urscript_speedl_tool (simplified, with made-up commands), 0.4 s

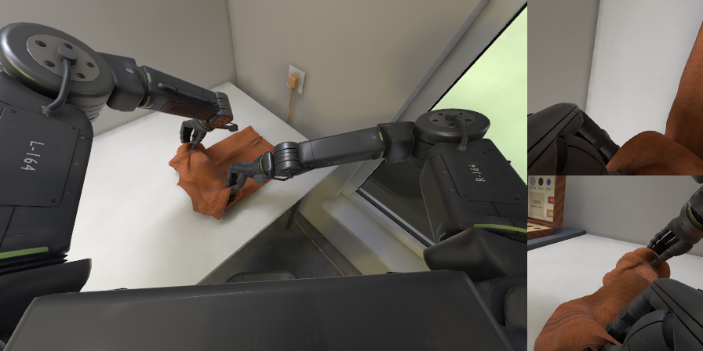R -100 454 255, -46 80 -39, -73 -9 68, 1, tips 12 29 105, 18 43 106, 2 43 106, -11 39 103, -23 40 92. L -249 454 432, -46 80 -39, 57 -7 -82, 1, tips 12 -29 105, 16 -43 106, 2 -41 106, -10 -39 102, -23 -40 92. Base. Head -3 56. Camera 1324, 0 83 55, 100 0 0

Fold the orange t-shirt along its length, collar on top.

right: speedl(in_tool([-0.001, 0.001, 0.007, 0.00, 0.00, 0.00]), a=5)
right: rq_move(255)
right: set_thumb([0.000, 0.000, 0.000])
right: set_index([0.000, 0.000, 0.000])
right: set_middle([0.000, 0.000, 0.000])
right: set_ring([0.000, 0.000, 0.000])
right: set_little([0.000, 0.000, 0.000])
left: speedl(in_tool([0.001, 0.001, 0.008, 0.00, 0.00, 0.00]), a=5)
left: rq_move(254)
left: set_thumb([0.000, 0.000, 0.000])
left: set_index([0.000, 0.000, 0.000])
left: set_middle([0.000, 0.000, 0.000])
left: set_ring([0.000, 0.000, 0.000])
left: set_little([0.000, 0.000, 0.000])
set_base([0.000, 0.000, 0.000])
set_head([0.00, 0.00])
